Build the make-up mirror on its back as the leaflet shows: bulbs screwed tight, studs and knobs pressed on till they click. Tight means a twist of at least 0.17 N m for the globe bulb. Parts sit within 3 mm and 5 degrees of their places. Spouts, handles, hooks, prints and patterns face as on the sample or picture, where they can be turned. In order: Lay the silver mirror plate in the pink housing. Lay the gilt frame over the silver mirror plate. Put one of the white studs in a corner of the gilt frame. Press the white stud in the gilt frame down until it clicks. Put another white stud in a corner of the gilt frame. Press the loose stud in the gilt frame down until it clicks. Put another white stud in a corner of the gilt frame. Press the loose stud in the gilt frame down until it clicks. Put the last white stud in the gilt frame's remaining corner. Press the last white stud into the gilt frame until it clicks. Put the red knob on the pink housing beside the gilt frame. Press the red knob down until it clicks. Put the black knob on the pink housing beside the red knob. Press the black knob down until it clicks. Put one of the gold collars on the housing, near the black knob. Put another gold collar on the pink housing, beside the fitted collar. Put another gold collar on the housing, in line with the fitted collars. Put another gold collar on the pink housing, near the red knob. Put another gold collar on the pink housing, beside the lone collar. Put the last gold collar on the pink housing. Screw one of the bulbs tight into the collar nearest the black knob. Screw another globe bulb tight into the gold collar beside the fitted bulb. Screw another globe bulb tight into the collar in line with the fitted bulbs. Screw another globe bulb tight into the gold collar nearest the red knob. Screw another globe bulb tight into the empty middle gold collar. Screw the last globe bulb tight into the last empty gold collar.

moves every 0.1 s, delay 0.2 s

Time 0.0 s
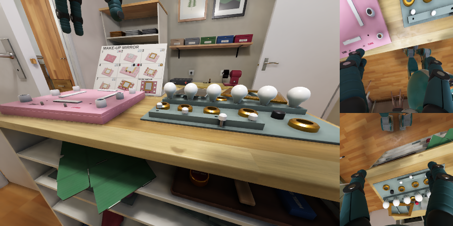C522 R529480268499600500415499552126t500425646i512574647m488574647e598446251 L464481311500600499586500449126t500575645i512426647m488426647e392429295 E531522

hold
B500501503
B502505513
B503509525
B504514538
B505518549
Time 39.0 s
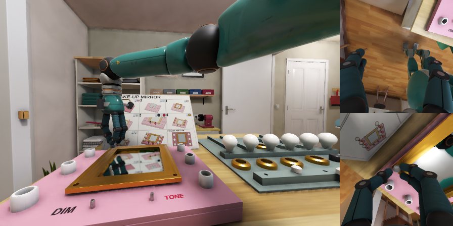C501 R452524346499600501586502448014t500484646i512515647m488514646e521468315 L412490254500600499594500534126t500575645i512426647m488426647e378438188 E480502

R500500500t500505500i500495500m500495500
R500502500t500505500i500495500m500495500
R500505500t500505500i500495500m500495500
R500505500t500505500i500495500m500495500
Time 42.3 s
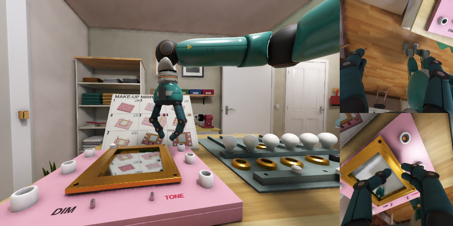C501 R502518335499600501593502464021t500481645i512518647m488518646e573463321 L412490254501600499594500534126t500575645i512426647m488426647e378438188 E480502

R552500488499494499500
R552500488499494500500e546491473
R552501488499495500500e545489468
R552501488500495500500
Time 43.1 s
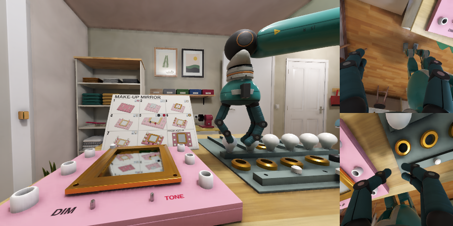C501 R548519325500600501598501479021t500481645i512518647m488518646e615457297 L412490254500600499594500534126t500575645i512426647m488426647e378438188 E480502

R545510489500495500500
R538512491500496500500
R526513495
R515513497500499499500
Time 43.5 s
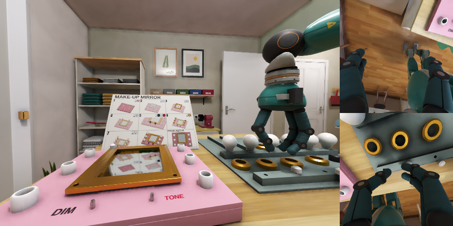C501 R569523320499600501599501487021t500481645i512518647m488518646e627451277 L412490254500600499594500534126t500575645i512426647m488426647e378438188 E480502

R507508498
hold
R500500500
hold
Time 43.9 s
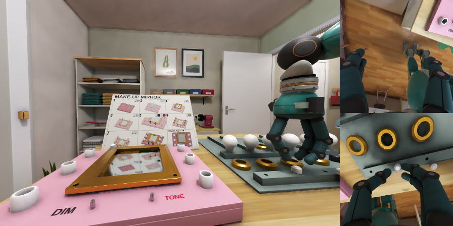C501 R575527318500600501599500489021t500481645i512518647m488518646e630449270 L412490254500600499594500534126t500575645i512426647m488426647e378438188 E480502

hold
hold
hold
R499500500
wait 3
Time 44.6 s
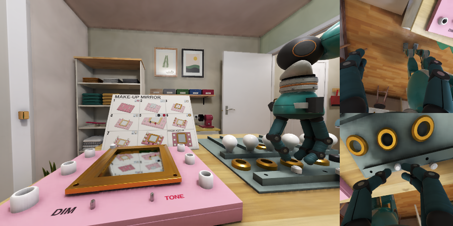C501 R575527318500600501599500489021t500481645i512518647m488518646e630449271 L412490254500600499594500534126t500575645i512426647m488426647e379438188 E480502

R500508500
R500515499499500500500
R500514499
R500509500t500504500i500496500m500496500
R500505500t500505500i500495500m500495500
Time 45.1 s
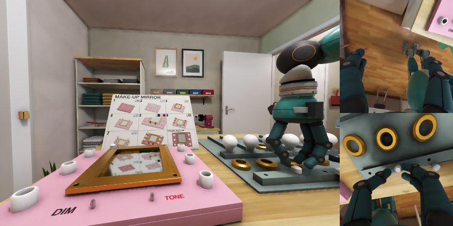C501 R575530318500600501599500489021t500481645i512518647m488518646e629450272 L412490254500600499594500534126t500575645i512426647m488426647e379438188 E480502

R500503500t500505500i500495500
Rt500505500i500495500m500495500
Rt500505500i500495500m500495500
Rt500501500i500495500m500495500
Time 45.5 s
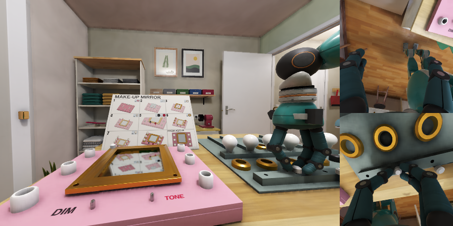C501 R575533318500600500599500489012t500485645i512514647m488514647e629450273 L412490254500600499594500534126t500575645i512426647m488426647e379438188 E480502

Rt500502499i500498499m500499499
R500499500t500506497i500496498m500497498
R500492500t500509496i500495498m500496498
R498484500i500495498m500495498
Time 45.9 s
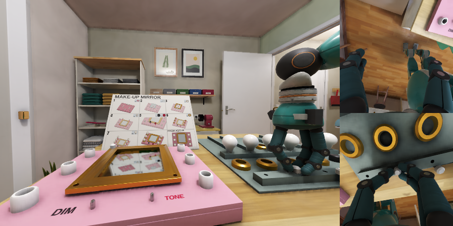C501 R575533318500600500599500489009t500486646i512512647m488512647e629450273 L412490254500600499594500534126t500575645i512426647m488426647e379438188 E480502

R492476500i500494498
R483472499m500494498
R468474499
R456479498
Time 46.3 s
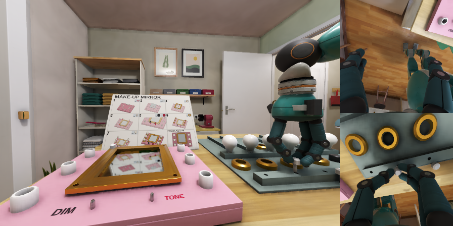C501 R573527318500600500599500489007t500488645i512512647m488512646e629450272 L412490254500600499594500534126t500575645i512426647m488426647e378438188 E480502

R450484497
R448489496e472509546
R447494494500499500500
R446497493
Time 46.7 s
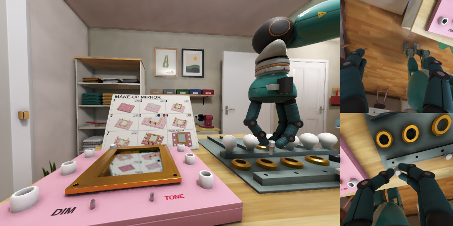C501 R556517317500600500599500489007t500488645i512512647m488512646e624453285 L412490254500600499594500534126t500575645i512426647m488426647e379438188 E480502

R446501491
R447502491
R448504489e452507533
R449506488e448505528
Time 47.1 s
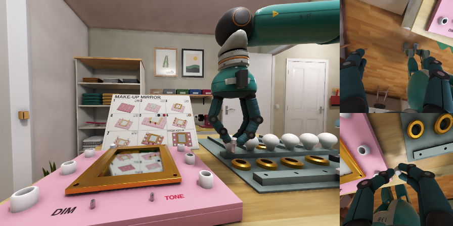C501 R532515314500600500599500490007t500488645i512512647m488512646e606457305 L412490254500600499594500534126t500575645i512426647m488426647e379438188 E480502

R454509489e453506522
R461511490e460507516
R473512492
R484512495
